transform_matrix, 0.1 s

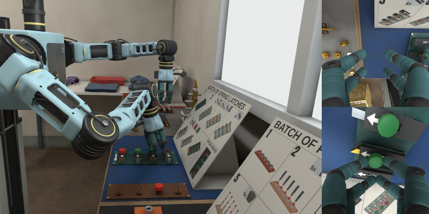R 463 -9 48, 24 7 -97, -27 96 0, 21, tips 19 -18 131, 19 19 131, -19 8 127, -19 -6 127. L 507 197 189, 0 -1 -100, 0 -100 1, 30, tips 19 23 131, 19 -23 131, -19 -23 131, -19 23 131. Base. Camera 371 -888 419, 11 97 -24, 99 -10 4
right matrix: -0.933 -0.269 0.237 0.463 -0.261 0.963 0.065 -0.009 -0.246 -0.001 -0.969 0.048; gripper: 0.021; thumb: 0.019 -0.018 0.131; index: 0.019 0.019 0.131; middle: -0.019 0.008 0.127; ring: -0.019 -0.006 0.127
left matrix: 1.000 0.003 0.002 0.507 0.003 -1.000 -0.006 0.197 0.002 0.006 -1.000 0.189; gripper: 0.030; thumb: 0.019 0.023 0.131; index: 0.019 -0.023 0.131; middle: -0.019 -0.023 0.131; ring: -0.019 0.023 0.131
base: 0.000 0.000 0.000

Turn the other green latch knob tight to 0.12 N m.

right matrix: -0.829 -0.518 0.210 0.461 -0.502 0.856 0.125 -0.004 -0.245 -0.002 -0.970 0.052; gripper: 0.027; thumb: 0.019 -0.022 0.131; index: 0.019 0.022 0.131; middle: -0.019 0.012 0.127; ring: -0.019 -0.010 0.127
left thumb: 0.019 0.024 0.131; middle: -0.019 -0.024 0.131
